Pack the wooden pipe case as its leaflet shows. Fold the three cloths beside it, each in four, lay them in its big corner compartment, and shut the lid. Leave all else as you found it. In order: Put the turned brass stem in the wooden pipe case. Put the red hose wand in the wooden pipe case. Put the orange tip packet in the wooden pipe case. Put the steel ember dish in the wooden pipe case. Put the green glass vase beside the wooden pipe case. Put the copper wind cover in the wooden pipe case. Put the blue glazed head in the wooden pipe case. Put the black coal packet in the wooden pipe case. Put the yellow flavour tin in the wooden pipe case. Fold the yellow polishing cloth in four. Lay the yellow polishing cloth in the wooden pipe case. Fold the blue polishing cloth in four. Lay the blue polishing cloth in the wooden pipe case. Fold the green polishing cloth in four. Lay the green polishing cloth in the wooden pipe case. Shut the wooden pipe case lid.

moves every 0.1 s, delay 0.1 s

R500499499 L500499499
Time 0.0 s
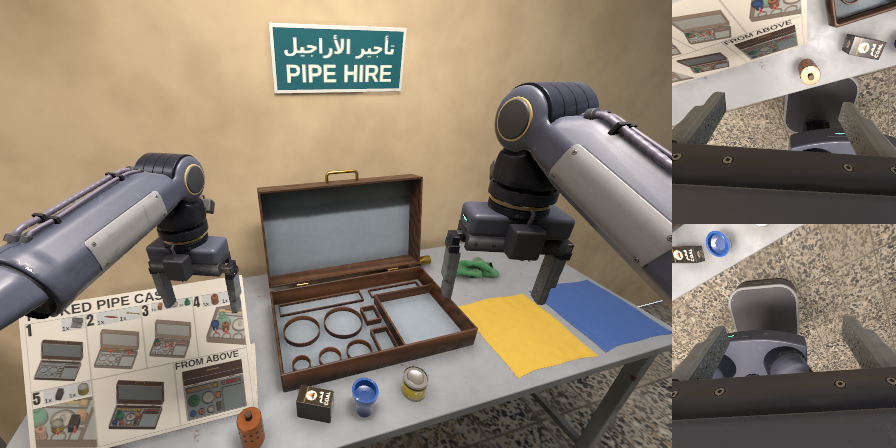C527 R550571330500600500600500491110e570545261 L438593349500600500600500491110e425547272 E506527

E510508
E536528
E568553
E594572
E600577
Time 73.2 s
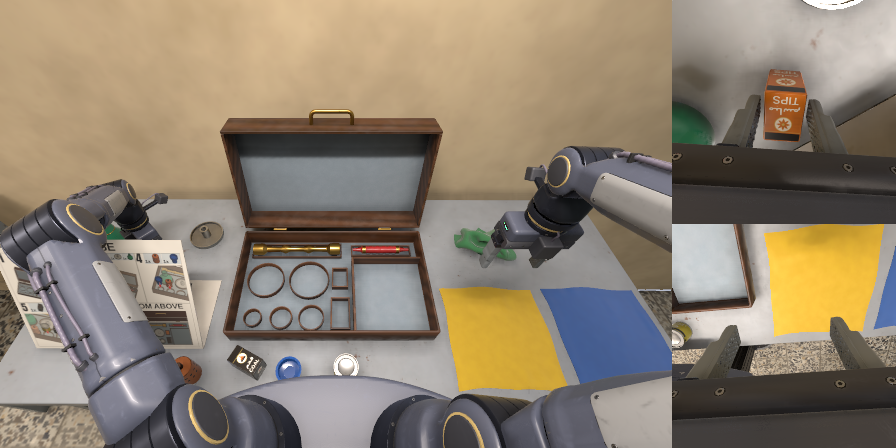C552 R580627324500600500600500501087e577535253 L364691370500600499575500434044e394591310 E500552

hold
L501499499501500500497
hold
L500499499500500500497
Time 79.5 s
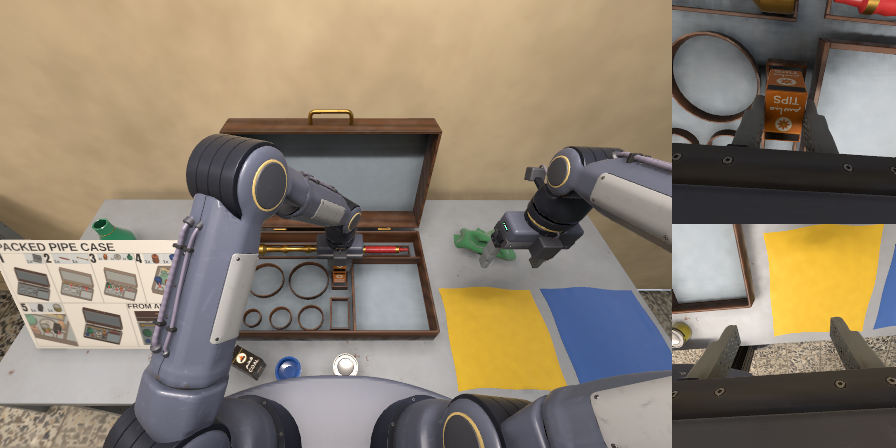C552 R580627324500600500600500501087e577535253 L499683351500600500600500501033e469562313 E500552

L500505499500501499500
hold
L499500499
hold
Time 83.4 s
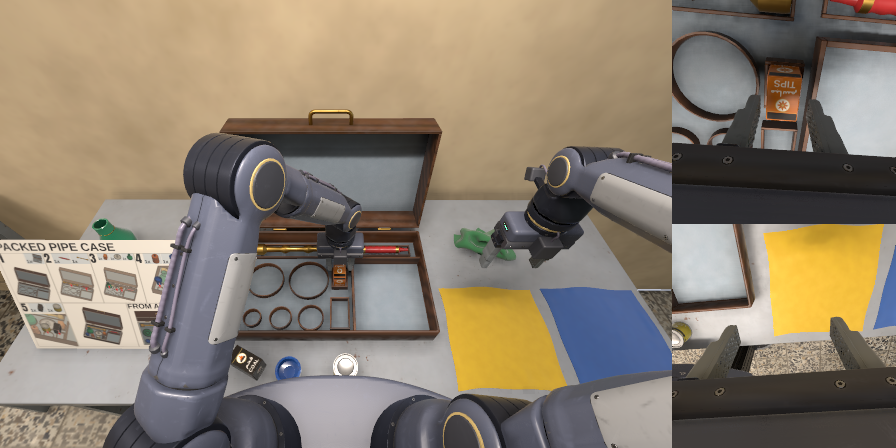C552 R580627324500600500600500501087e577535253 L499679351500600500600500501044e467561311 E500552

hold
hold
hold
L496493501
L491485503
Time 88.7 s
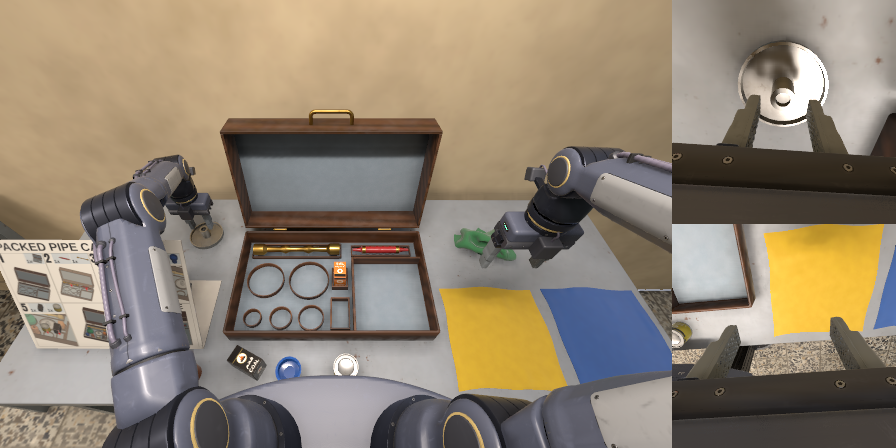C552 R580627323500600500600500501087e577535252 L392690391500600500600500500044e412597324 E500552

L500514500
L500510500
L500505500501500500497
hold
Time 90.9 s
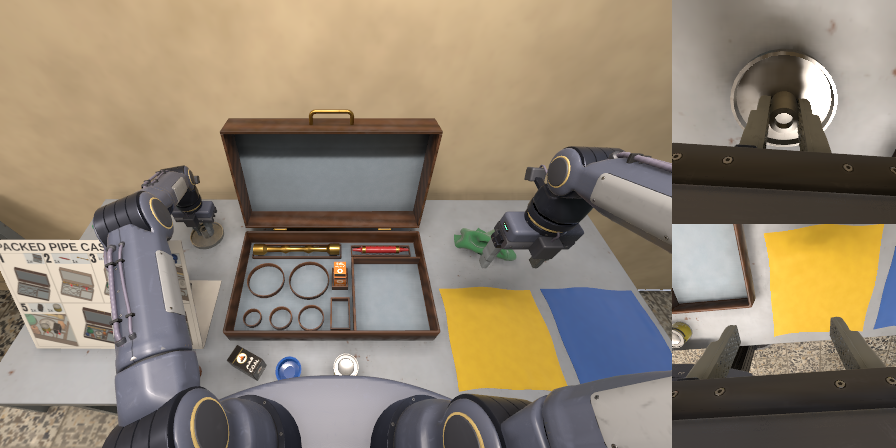C552 R580627323500600500600500501087e577535252 L392697391500600500600500501024e412601325 E500552

L502471493
L504463489
L509460481
L514462473
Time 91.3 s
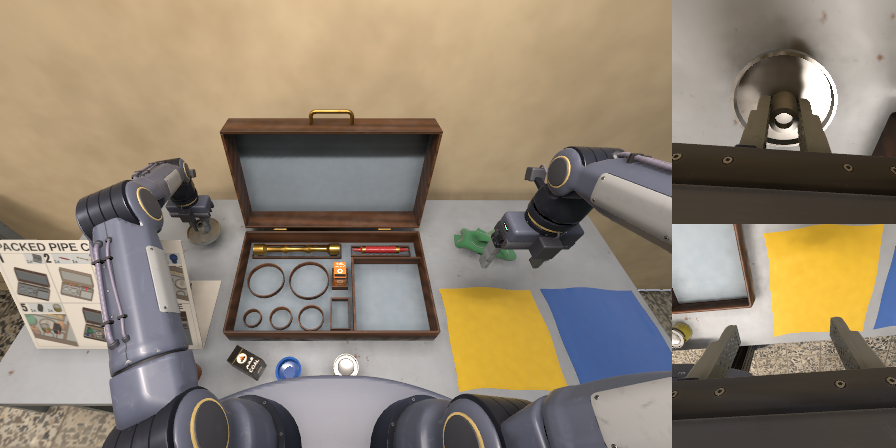C552 R580627323500600500600500501087e577535252 L392687388500600501600500501024e412590322 E500552

L517466467
L521470464
L527477465
L534482469
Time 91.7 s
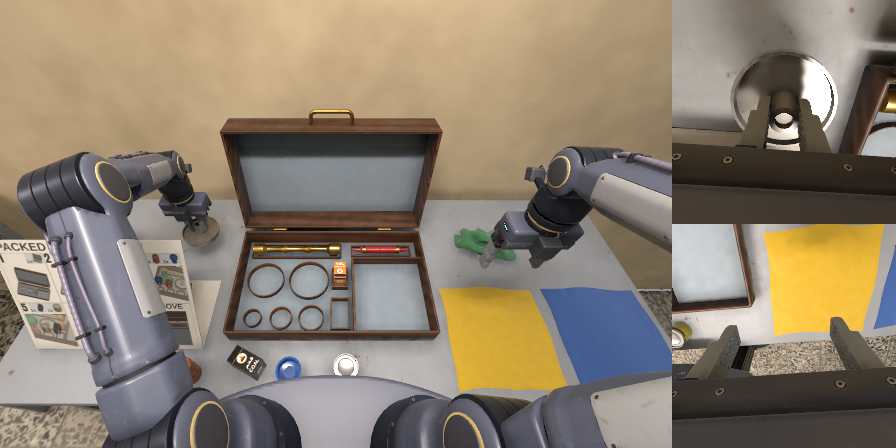C552 R580627323500600500600500501087e577535253 L399673376500600501600500500024e414570313 E500552

L542490474
L546496479
L547501483
L547501485
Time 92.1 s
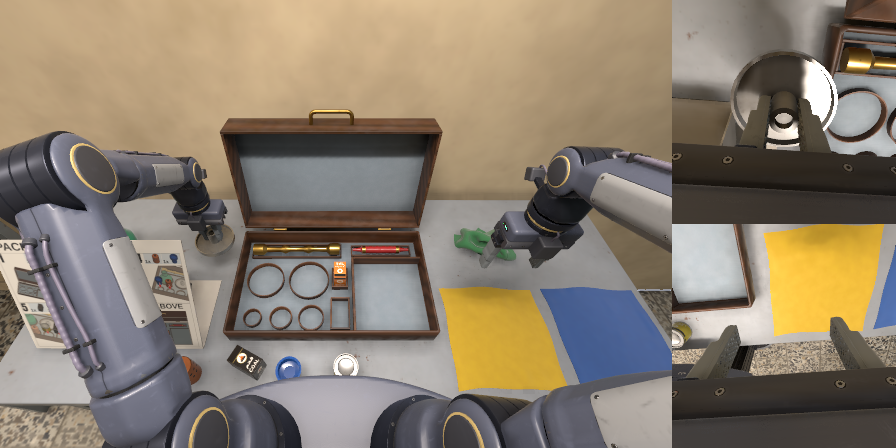C552 R580627324500600500600500501087e577535253 L416668366500600501600500500024e420558306 E500552

L547502485
L549502484
L549502484
L548502485
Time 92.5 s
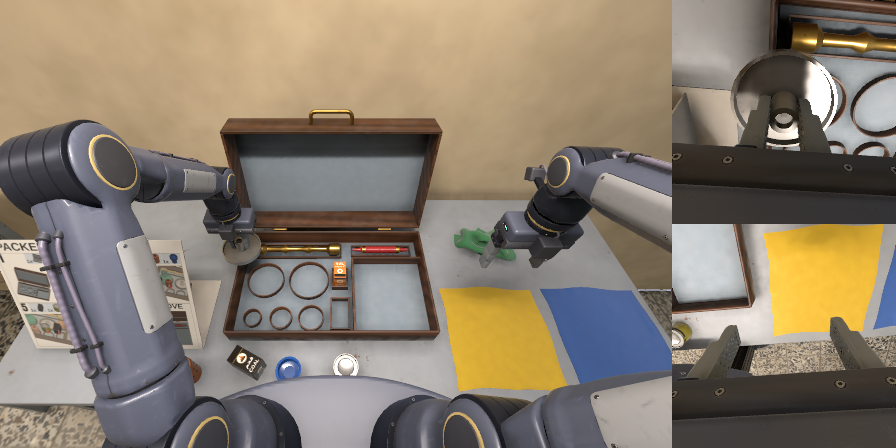C552 R580627324500600500600500501087e577535253 L435669360500600500600500501024e429554306 E500552

L547502485
L547503485
L547508486
L544514487
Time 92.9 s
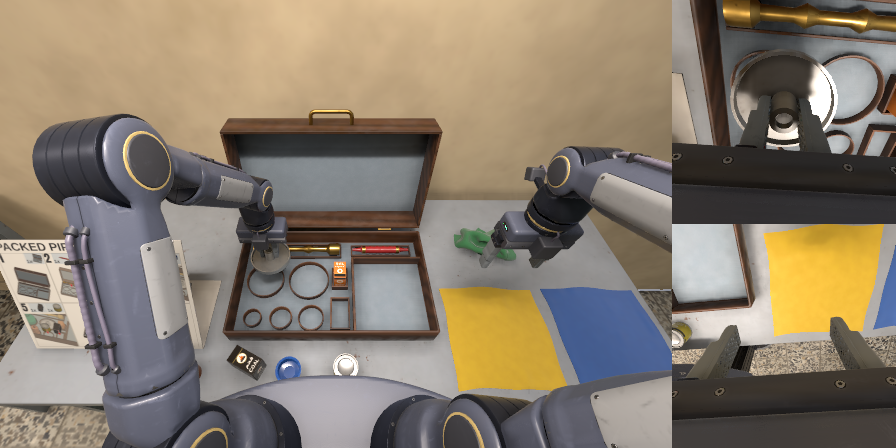C552 R580627324500600500600500501087e577535253 L455671354500600500600500501024e440552306 E500552

L537520490
L528523494
L520523497
L516520498
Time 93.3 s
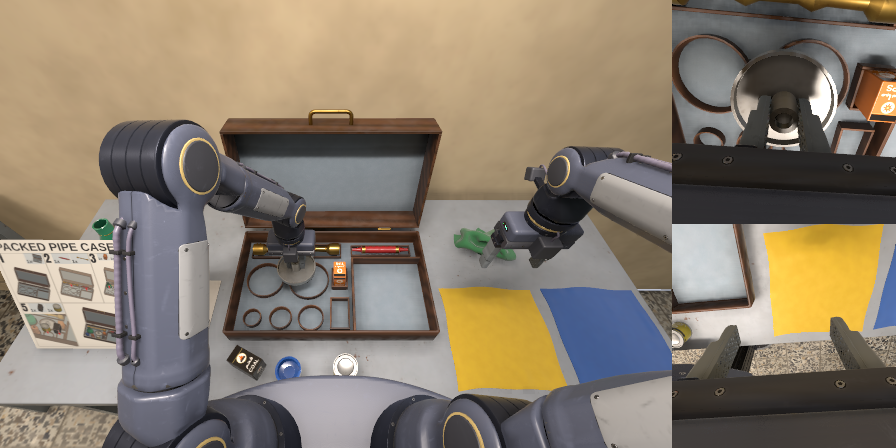C552 R580627324500600500600500501087e577535253 L471679351499600500600501501024e451556310 E500552

L511515498
L508511498
hold
L501501499
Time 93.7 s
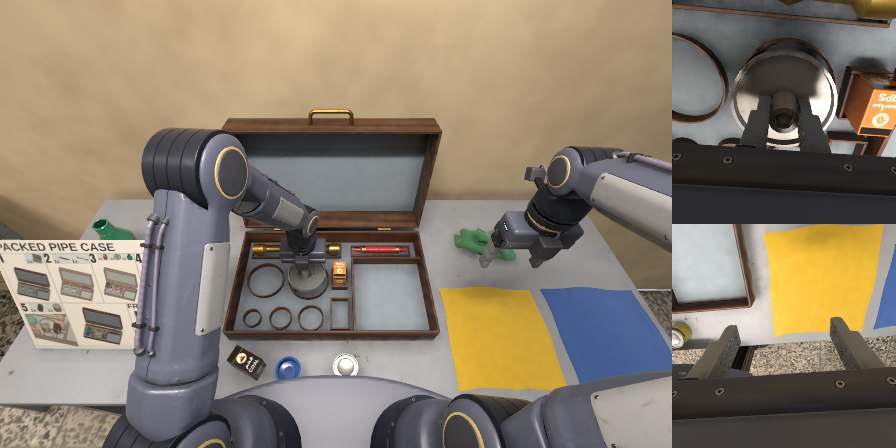C552 R580627324500600500600500501087e577535253 L476686350500600500600500501024e457561314 E500552

hold
hold
L499499499
hold
L498499499
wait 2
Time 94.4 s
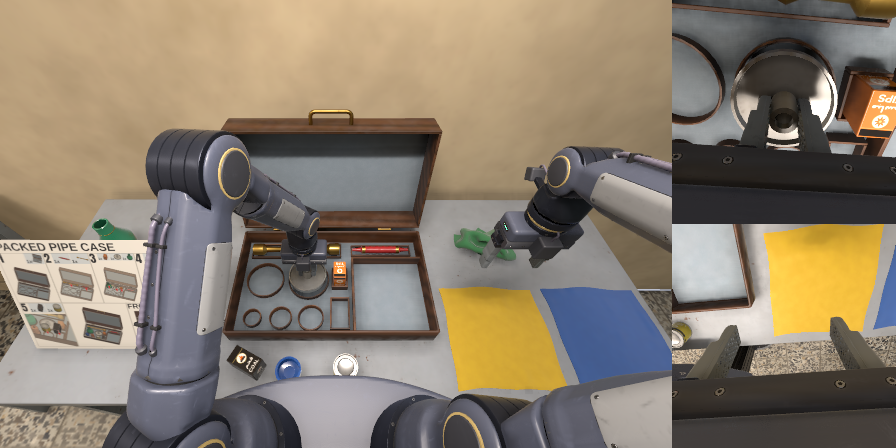C552 R580627324500600500600500501087e577535253 L476686350500600500600500501024e457561314 E500552

hold
L500504499
L501508498
L501510498
L500507498500501500500
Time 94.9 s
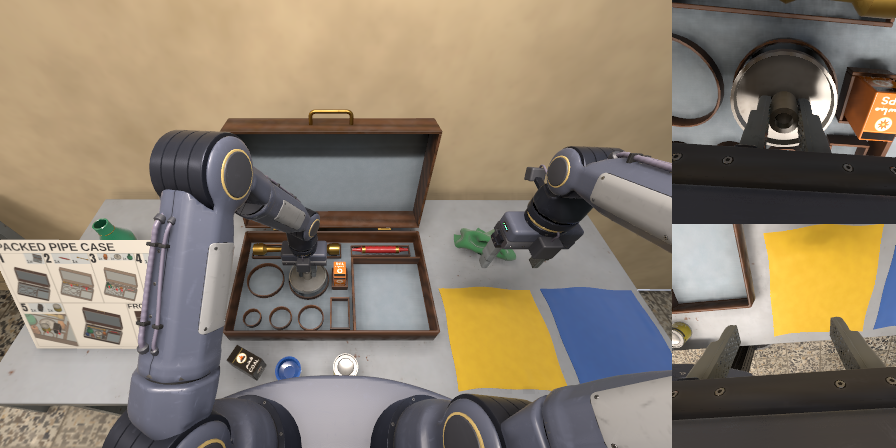C552 R580627324500600500600500501087e577535253 L477688350500600500600500501024e457562315 E500552

hold
L500500499500500500500
hold
hold
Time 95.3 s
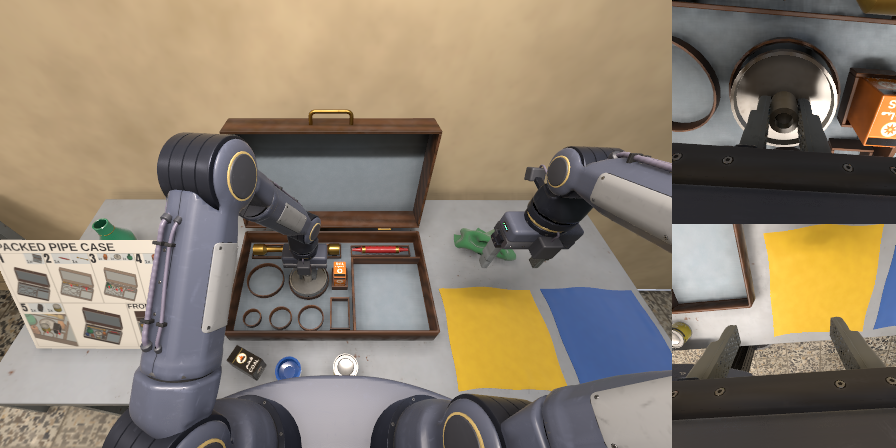C552 R580627324500600500600500501087e577535253 L477690350500600500600500500024e458563316 E500552

hold
L499500499
L499501499
L499503499
L499503500
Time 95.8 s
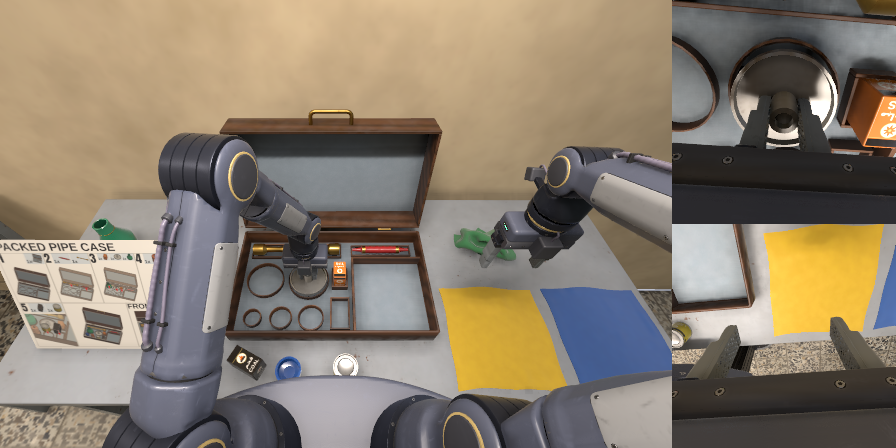C552 R580627324500600500600500501087e577535253 L477691350500600500600500500024e458564316 E500552

L499504500
L500504499
L500505499
L500505499
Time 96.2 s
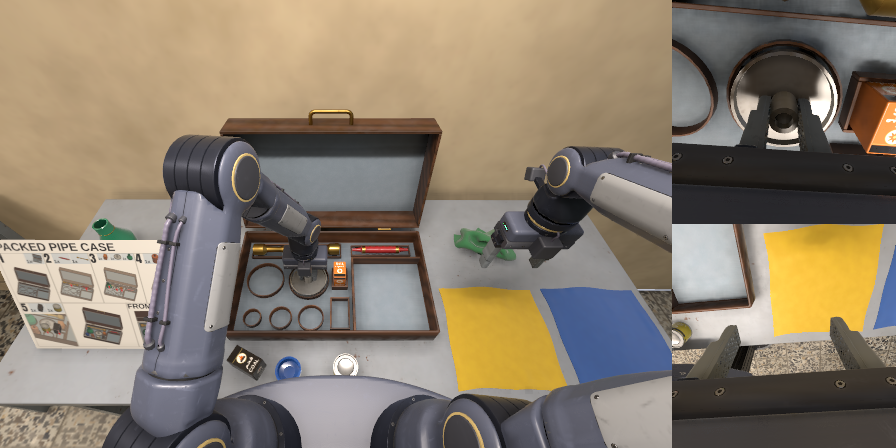C552 R580627324500600500600500501087e577535253 L477693350500600500600500500024e459565317 E500552

L499505499
L499503499
L499499499
hold
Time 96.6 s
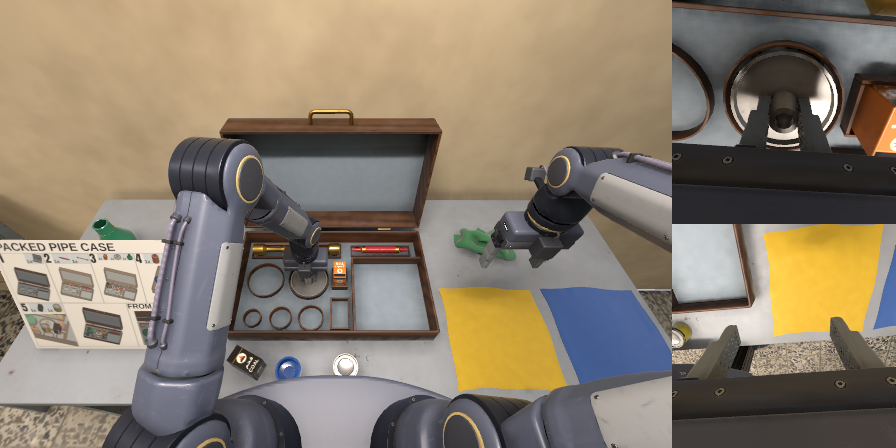C552 R580627324500600500600500501087e577535253 L477695350500600500600500500024e459567318 E500552

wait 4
L500499499500500500512
hold
hold
L499499499500500499500
